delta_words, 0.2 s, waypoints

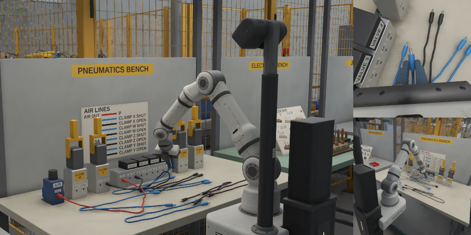R -22 550 2122, 19 87 46, 93 -1 -37, 12. Base. Camera 633, 0 15 99, 100 0 0

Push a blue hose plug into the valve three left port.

R left 4 up 1 near 8 ccw 10 close 12 B500500500
